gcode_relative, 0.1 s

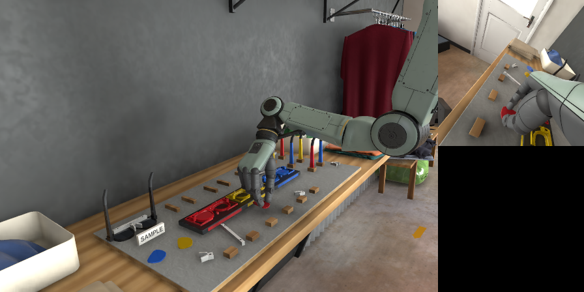R 421 233 54, -14 -3 -99, -27 96 1, 5, tips 19 39 149, 22 72 150, 8 53 81, -14 49 72. Base. Camera -265 715 436, 86 -44 -26, -47 -88 -5

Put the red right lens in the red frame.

G91 G1 X0.0 Y0.0 Z0.0 A0.0 B0.0 C0.0 S0.0
